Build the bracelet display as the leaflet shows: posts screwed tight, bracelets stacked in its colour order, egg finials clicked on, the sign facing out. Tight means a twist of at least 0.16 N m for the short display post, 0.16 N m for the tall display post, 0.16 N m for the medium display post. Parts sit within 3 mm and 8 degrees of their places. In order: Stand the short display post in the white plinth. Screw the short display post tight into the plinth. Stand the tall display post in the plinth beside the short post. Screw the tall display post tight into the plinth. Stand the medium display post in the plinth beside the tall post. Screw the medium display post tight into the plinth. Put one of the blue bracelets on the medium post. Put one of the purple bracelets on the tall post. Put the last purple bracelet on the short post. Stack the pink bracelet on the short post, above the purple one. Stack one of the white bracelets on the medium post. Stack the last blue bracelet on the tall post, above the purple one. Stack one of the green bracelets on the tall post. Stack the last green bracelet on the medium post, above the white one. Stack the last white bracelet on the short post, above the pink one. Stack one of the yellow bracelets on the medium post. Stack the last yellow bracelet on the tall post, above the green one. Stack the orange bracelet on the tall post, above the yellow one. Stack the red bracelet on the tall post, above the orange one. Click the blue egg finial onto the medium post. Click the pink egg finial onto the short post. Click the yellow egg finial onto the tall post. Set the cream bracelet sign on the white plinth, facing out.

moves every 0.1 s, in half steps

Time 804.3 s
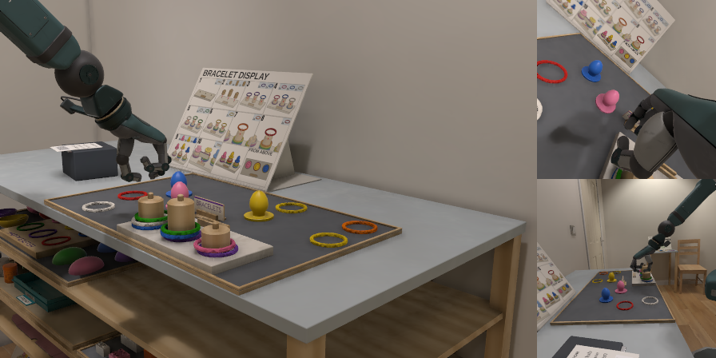C513 R442564514501600504576497565006t517532606i518562608m506543574e371457443

R433528577498472500500
R433530577498472500500
R433534577498474502500
R435536575498474500500
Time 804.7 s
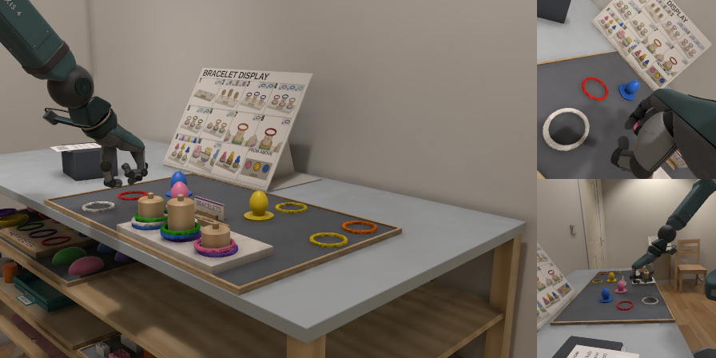C513 R429570529500600501561499579006t517532606i518562608m506543574e375458450

R440536568498476500500
R447536559498480500500
R460534543500486500500
R474528526500492500500
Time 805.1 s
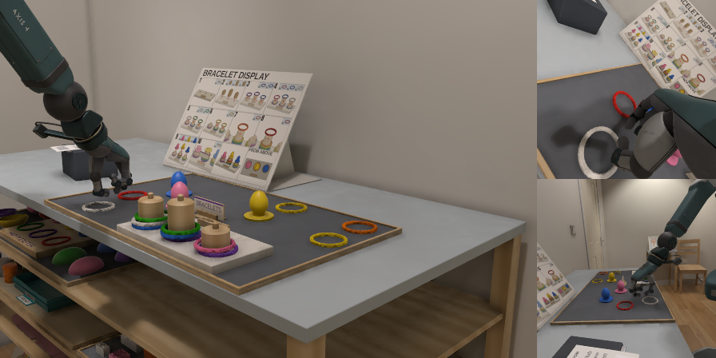C513 R420578539501600500550500586006t517532606i518562608m506543574e378461460

R486516512
hold
hold
hold
R498510500
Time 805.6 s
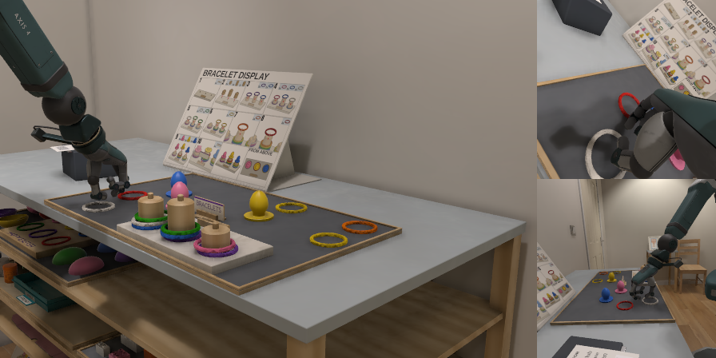C513 R419579540500600500550500587006t517532606i518562608m506543574e378461462

R496520501
R498522500500500500500
R500516500
R500508500
